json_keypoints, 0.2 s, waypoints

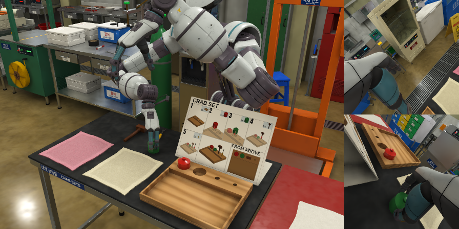R 509 89 872, 0 0 -100, 54 84 0, 47, tips 22 24 153, 30 90 155, 5 91 155. L 729 315 1352, 0 0 -100, -100 0 0, 119, tips 21 14 152, 30 -130 154, 6 -130 154. Base. Camera 1249 1218 1695, -54 -71 -45, -80 61 -1
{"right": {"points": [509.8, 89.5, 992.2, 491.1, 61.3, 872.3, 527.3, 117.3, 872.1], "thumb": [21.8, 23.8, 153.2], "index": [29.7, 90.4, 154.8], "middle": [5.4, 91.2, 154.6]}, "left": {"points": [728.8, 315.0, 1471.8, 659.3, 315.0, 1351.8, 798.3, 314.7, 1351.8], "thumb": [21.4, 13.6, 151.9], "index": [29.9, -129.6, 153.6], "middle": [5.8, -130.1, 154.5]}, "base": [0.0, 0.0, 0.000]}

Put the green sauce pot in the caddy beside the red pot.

{"right": {"points": [507.4, 97.7, 1019.4, 492.5, 74.7, 899.7, 520.1, 118.9, 899.1], "thumb": [23.7, 51.4, 147.1], "index": [29.2, 72.1, 150.8], "middle": [5.7, 81.3, 152.4]}, "left": {"points": [728.6, 315.1, 1472.0, 659.2, 315.0, 1351.9, 798.2, 314.7, 1352.0], "thumb": [21.3, 13.5, 151.9]}, "base": [-0.1, -0.1, 0.000]}
